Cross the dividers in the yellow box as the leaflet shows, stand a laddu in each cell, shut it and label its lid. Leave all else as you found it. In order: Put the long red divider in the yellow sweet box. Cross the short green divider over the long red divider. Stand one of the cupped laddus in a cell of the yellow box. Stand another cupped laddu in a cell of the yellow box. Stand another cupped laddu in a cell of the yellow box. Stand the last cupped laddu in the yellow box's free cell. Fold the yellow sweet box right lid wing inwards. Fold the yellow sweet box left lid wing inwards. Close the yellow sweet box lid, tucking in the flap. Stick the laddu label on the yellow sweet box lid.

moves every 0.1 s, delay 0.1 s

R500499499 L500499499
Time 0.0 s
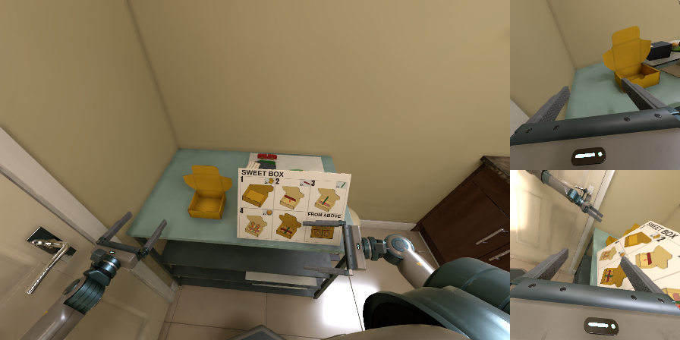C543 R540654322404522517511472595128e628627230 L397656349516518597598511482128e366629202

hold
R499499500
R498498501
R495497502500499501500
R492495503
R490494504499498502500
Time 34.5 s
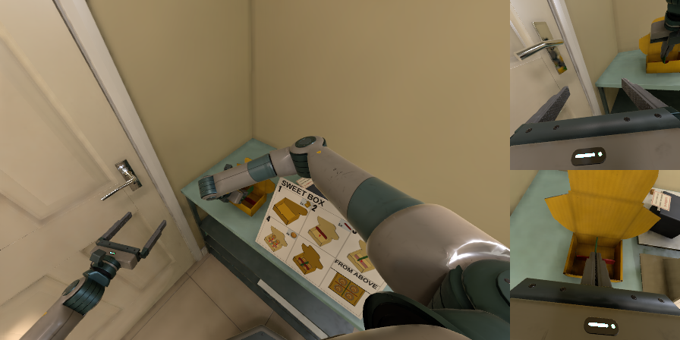C544 R489671390540575552579501439002e539585353 L398656348516518597598511482128e367629201

R502507499
R503507498e497502499
R503506498
R504505497
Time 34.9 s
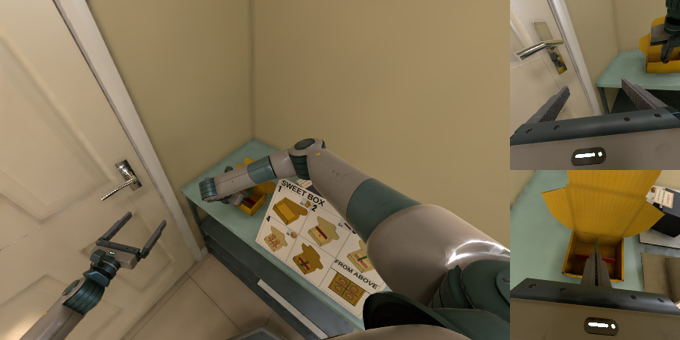C544 R489673390540575552579501439002e539586352 L398656348516518597598511482128e367629201

R504504497
hold
R503503498
R502503499
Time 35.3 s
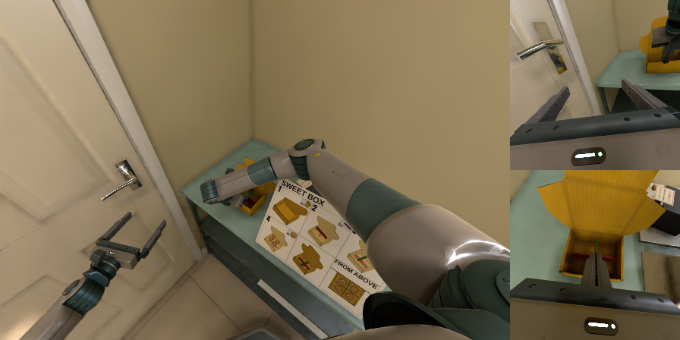C544 R490675389540575553579501439002e539586352 L398656348516518597598511482128e367629201

R502505499
R501506500
R501507501
R501507502
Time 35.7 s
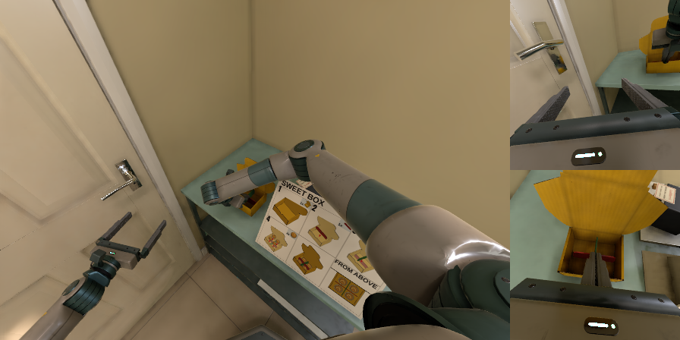C544 R490676389540575552579501439002e539587352 L398656348516518597598511482128e367629201

R501507502
hold
hold
hold
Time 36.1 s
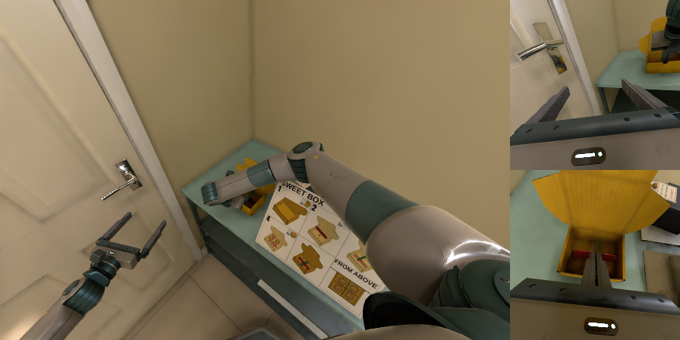C543 R490678390541575553579500439002e538589352 L398656349516518597598511482128e367629202

hold
R501502500
R501499499
R501498498
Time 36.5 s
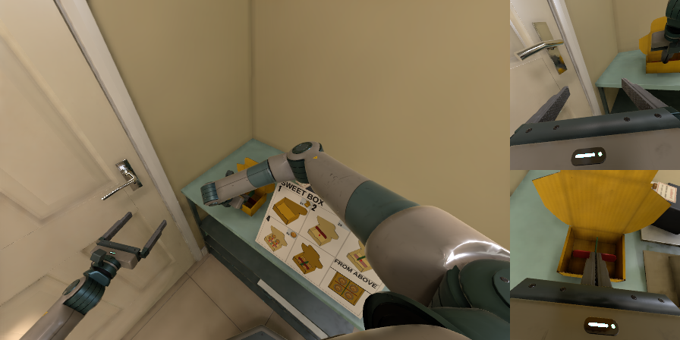C543 R490678390541575553579500439002e538589352 L398656349516518597598511482128e367629202

R500498498
R500499498
R500500498500500500500
R500503498
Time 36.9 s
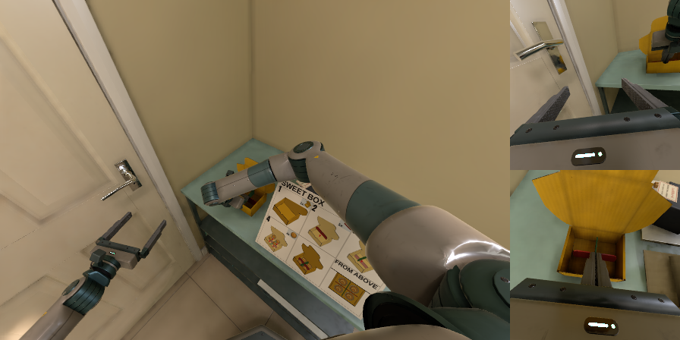C544 R490678389540575552579501439002e539588351 L398656348516518597598511482128e367629201

R501504499
R501504499
hold
hold
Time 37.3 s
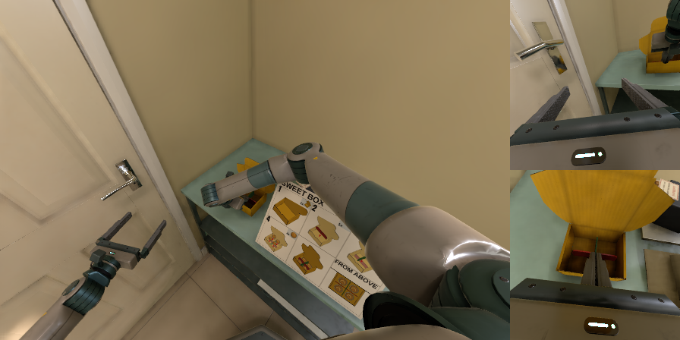C544 R490679389540575552579500439002e538589351 L398656348516518597598511482128e367629201

hold
hold
hold
hold
hold
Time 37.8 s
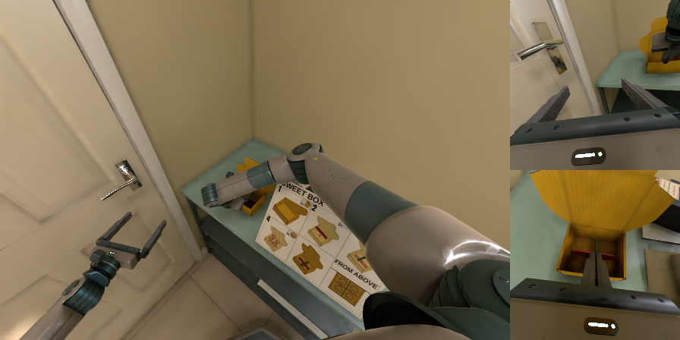C544 R490679389540575552579500439002e538589351 L398656348516518597598511482128e367629201

hold
R501500500
R501501500
R501501502
R501501503
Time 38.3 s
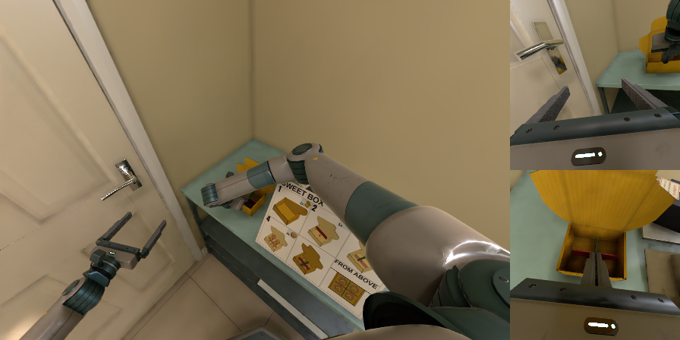C544 R490679389540575552579500439002e538589351 L398656348516518597598511482128e367629201

R501501503
R501502502
R501502500
hold
hold
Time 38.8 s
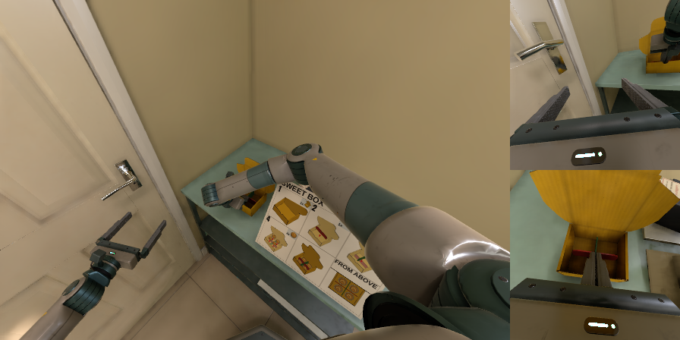C543 R490680390540575552579500439002e538590351 L398656348516518597598511482128e367629202

R501500500
R501498500
R501497501
R500497501
R501499501
R501501500
hold
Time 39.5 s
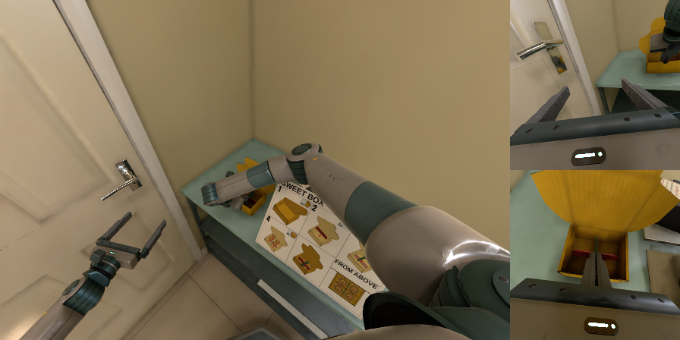C544 R490680390540575552579500439002e538589351 L398656348516518597598511482128e367629201

R501501499500500500513
hold
hold
hold
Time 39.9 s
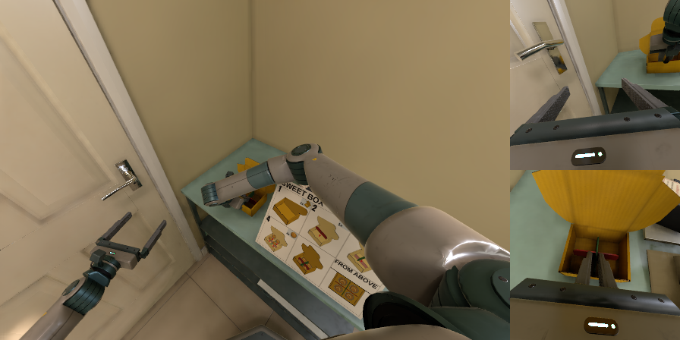C544 R489680390540575552579500439015e538590351 L398656348516518597598511482128e367629201

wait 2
R501491500
R501482499
R499470498
R498460495
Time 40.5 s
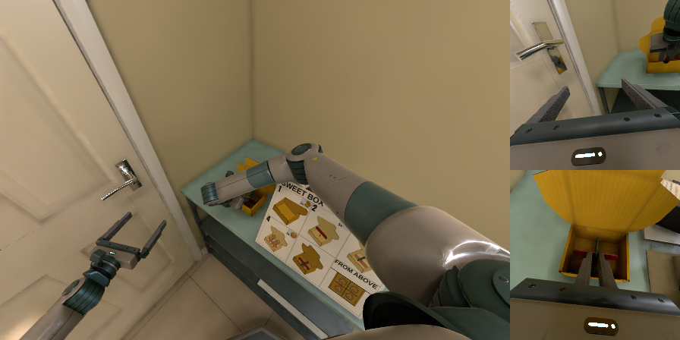C544 R489678390540575552579500439015e538589351 L398656348516518597598511482128e367629201

R499448493499500501500
R504438494498500501500e515461513
R513431496496500502500
R521429498495500503500
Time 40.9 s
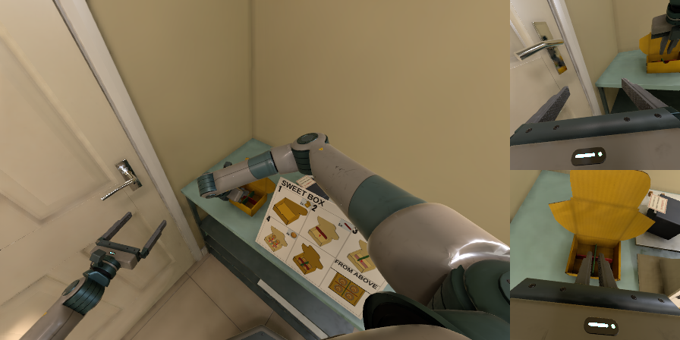C544 R489664389539576552579501439015e541581354 L398656348516518597598511482128e367629201

R530431498493501505500
R538434497493501505535
R546440494492501506500
R553447491491500506500e568466498
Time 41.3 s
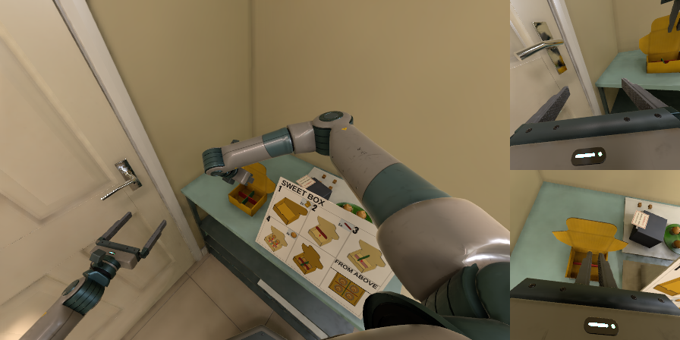C544 R496643388536580547579501439020e554567358 L398655348516518597598511482128e367629201

R561458488491500506500e575471493 Le500500502
R567470486491501507500e579477487
R572484484491501507500
R574494484490501506500
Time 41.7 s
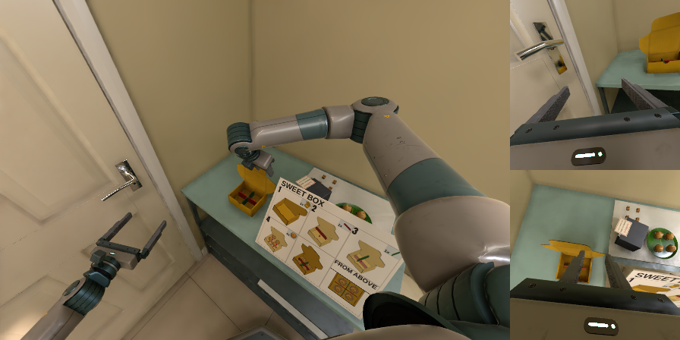C544 R513629385530587540579501439050e577557356 L398656348516518597598511482128e367629201

R574505484491501506500
R574513484491500506500
R573520485492500505500e574505460
R572525487493500505500
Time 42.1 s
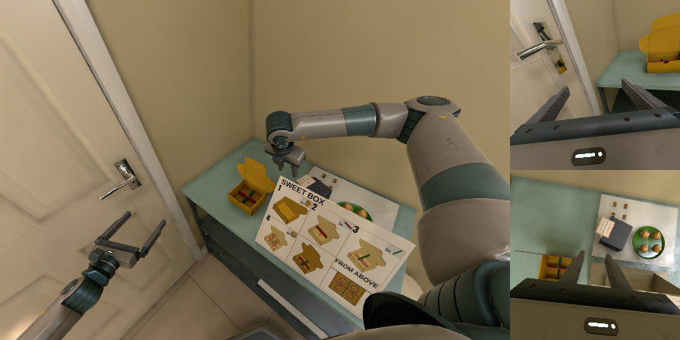C544 R535628381524592532579501439050e603555347 L398654348516518597598511482128e365628201

R570529488493501505500
R569533490493501505500
R568535491494500505500
R567536493494500504500
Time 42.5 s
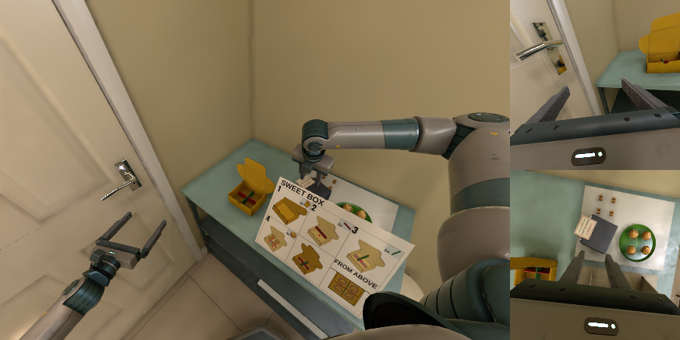C543 R557637377519595524579500438050e623559334 L398655348516518597598511482128e366629202

R566537494495500504500
R566538496495500504500
R565540497495500504500
R565540499496500503500e523499470
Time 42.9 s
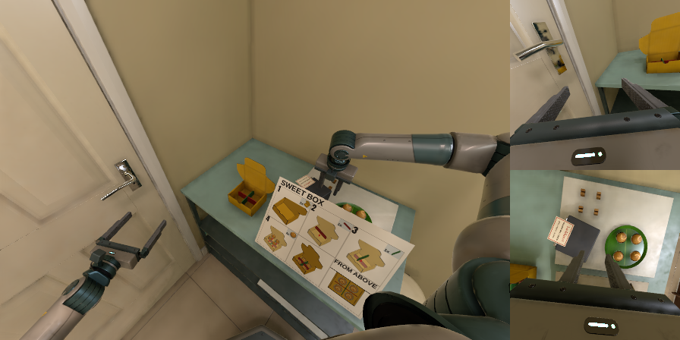C543 R577649376514597518579500438050e637561320 L397655348516518597598511482128e366629202

R562539501497500502500
R558537502
R547530502
R536522501
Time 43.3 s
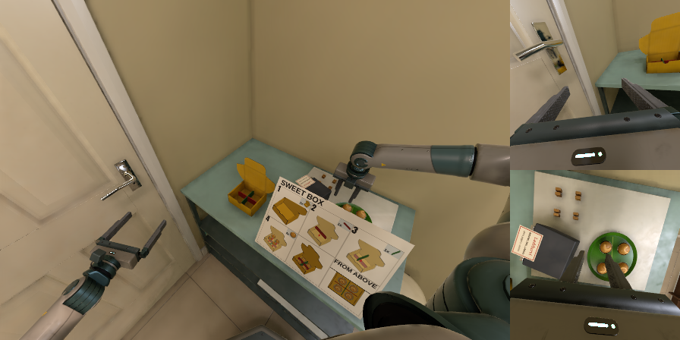C543 R596662376511598514579500439050e643561311 L397655349516518597598511482128e366629202

R522513501
R511506500
hold
hold
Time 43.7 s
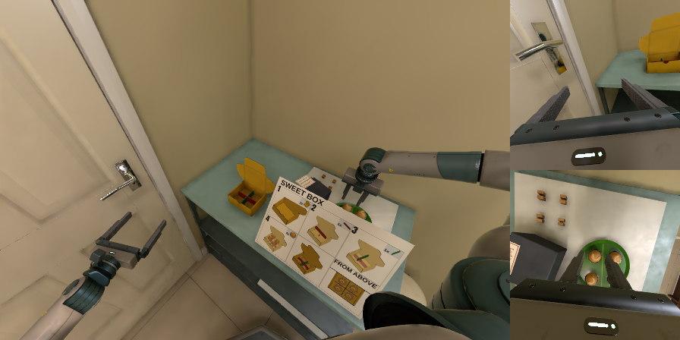C543 R606668377511598514579500439050e645562308 L397655349516518597598511482128e366629202

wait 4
R499498499
hold
hold
R498505498
R497512496
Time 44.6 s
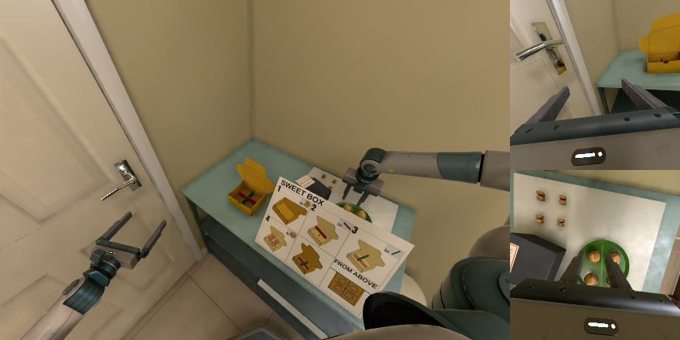C543 R606668377511598514579500438050e645562308 L397655349516518597598511482128e366629202

R496519495
R496523495500500501500
R497522496
R498519497
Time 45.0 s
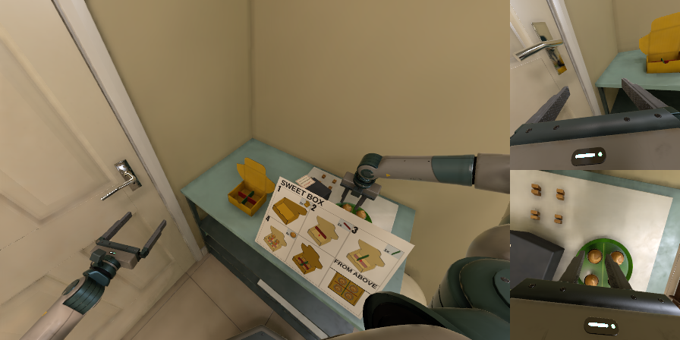C543 R605674376511598514579500438050e644563310 L397655349516518597598511482128e366629202

R500512498
R500506499
hold
hold
